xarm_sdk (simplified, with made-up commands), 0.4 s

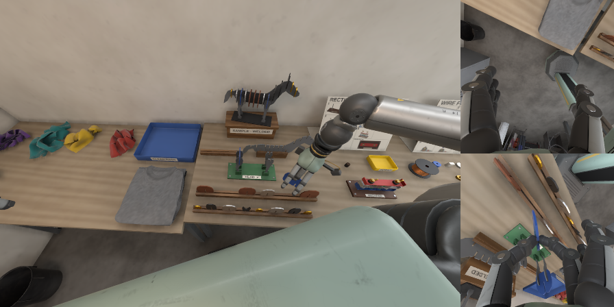R 339 -357 205, 0 16 -99, -62 77 13, 0, tips 0 -8 144, 23 78 145, 0 8 146, -23 79 145. L 339 445 461, 0 0 -100, 0 -100 0, 126, tips 0 76 145, 23 -74 147, 0 -74 147, -23 -74 147. Base. Head -16 53. Camera 123 -21 753, 57 -17 -80, -28 -96 0
right.set_servo_cartesian([338.9, -357.1, 205.0, 172.6, 6.0, -141.8])
right.set_gripper_position(0)
right.move_thumb(0.0, -7.9, 144.2)
right.move_index(23.0, 78.5, 144.8)
right.move_middle(0.0, 7.9, 145.7)
right.move_ring(-23.0, 78.5, 144.6)
left.set_servo_cartesian([339.0, 444.5, 460.7, 180.0, 0.1, 0.0])
left.set_gripper_position(850)
left.move_thumb(0.0, 75.7, 144.9)
left.move_index(23.0, -74.1, 146.5)
left.move_middle(0.0, -74.1, 146.5)
left.move_ring(-23.0, -74.1, 146.5)
base.move(0.0, 0.0, 0.0)
head.move(-16.1, 53.3)

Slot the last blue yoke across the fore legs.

right.set_servo_cartesian([397.5, -343.0, 248.8, 172.6, 6.0, -169.8])
right.move_thumb(0.0, 5.8, 137.5)
right.move_index(23.0, 78.1, 145.0)
right.move_middle(0.0, -13.0, 134.9)
right.move_ring(-23.0, 78.5, 144.5)
left.set_servo_cartesian([339.6, 444.7, 460.5, 179.9, 0.2, 0.0])
base.move(0.1, 0.1, 0.0)
head.move(-16.0, 53.3)
